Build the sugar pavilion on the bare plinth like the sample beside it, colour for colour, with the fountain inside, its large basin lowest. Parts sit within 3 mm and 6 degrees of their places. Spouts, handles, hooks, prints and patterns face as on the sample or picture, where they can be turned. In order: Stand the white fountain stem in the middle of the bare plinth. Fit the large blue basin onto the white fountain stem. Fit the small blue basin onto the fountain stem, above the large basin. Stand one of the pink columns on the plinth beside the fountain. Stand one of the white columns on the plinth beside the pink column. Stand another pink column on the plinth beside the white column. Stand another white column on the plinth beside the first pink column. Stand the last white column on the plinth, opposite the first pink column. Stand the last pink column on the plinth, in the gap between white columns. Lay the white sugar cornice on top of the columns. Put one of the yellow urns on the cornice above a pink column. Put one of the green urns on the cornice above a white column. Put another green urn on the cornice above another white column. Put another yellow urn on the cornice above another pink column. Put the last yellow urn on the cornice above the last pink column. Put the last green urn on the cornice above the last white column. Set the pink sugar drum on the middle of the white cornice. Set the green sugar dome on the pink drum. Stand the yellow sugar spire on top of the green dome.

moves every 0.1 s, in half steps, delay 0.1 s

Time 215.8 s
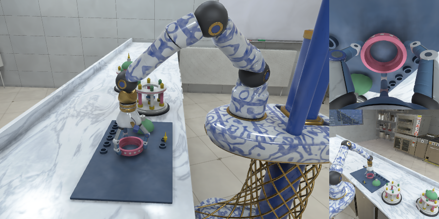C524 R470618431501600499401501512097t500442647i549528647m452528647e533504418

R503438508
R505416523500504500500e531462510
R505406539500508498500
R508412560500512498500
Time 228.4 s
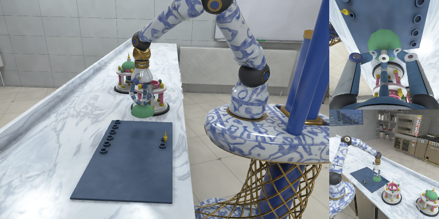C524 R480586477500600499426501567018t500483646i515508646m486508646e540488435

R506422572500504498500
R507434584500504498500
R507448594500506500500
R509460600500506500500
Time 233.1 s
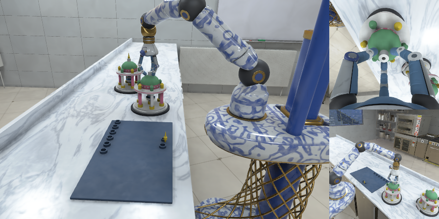C524 R485576536503600499433503574034t500475647i522513647m478512647e526497468

R504454482
R507446463
R515472435
R520508412
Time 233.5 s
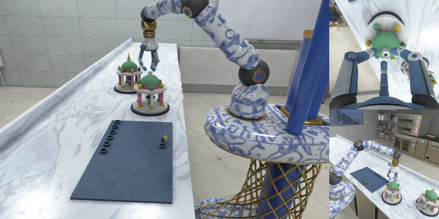C524 R486566531503600499433502574035t500475647i522513647m478513647e530492461

R522532400
R522540400498498500500e537476436
R521542402
R521540402
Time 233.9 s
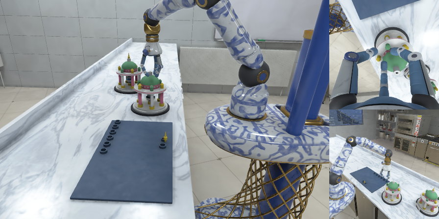C524 R490573510502600499432502573035t500475647i522513647m478513647e539486448

R522540400500498500500
R521540402
R521540402e537490455
R522542400e534494456
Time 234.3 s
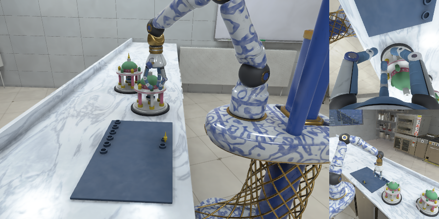C524 R495582489502600500431502573035t500475647i522513647m478513647e548482438

R522542400e534494460
R521540402498498502500e531496464
R521540404e529500464
R523540402e527504463
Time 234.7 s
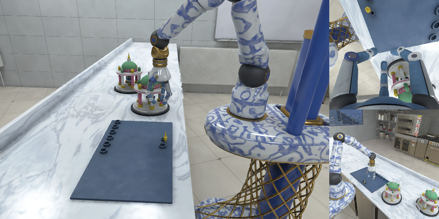C524 R499591468502600499431501572035t500475647i522513647m478513647e555482429

R521540408e523506465
R519540418e517508466
R514542439500498502500e502512472
R509544463e489514480
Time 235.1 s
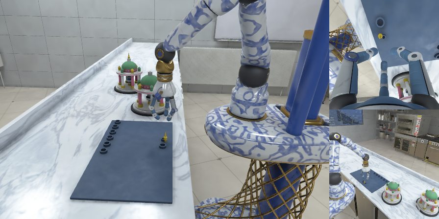C524 R504600449501600500431501572035t500475647i522513647m478513647e558484422

R502534482e483514490
R501522494498500500500
R500510498
hold
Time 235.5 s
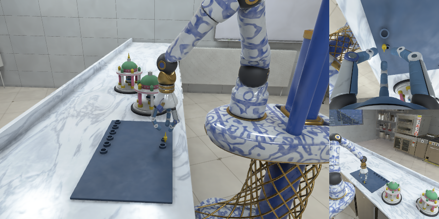C524 R504606445501600499430501572035t500475647i522513647m478513647e556486420

R500500502
hold
hold
hold
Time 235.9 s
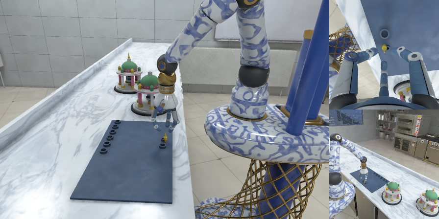C524 R504607446501600499430501572035t500475647i522513647m478513647e555486420

hold
R500512500t500501499i498499499m502499499
R500526500t500505499i494496498m506497498
R500538500t500502500i498499500m502499500
R500544500t500501500i498499500m502499500
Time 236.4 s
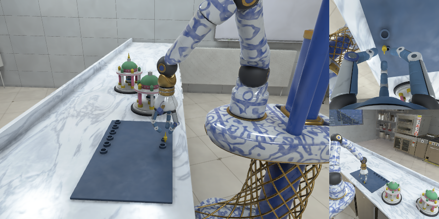C524 R504610445501600499430501571028t500478646i519511646m481511646e552488420

R500538500t500504499i494497498m506497498
R500524500t500501500i499499500m501499500
R500510500t500504499i496497498m504497498
R500502500t500499501i503502501m497501501
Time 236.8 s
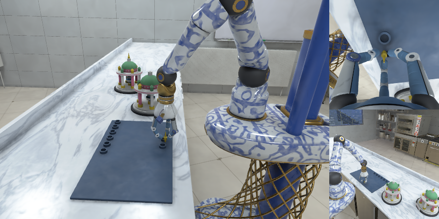C524 R504617446501600499430501571022t500480646i516509645m484509645e547491419

R500500500
Rt500498501m497502502
Rt500502500i499500501m501500501
Rt500505500i497498501m503498501
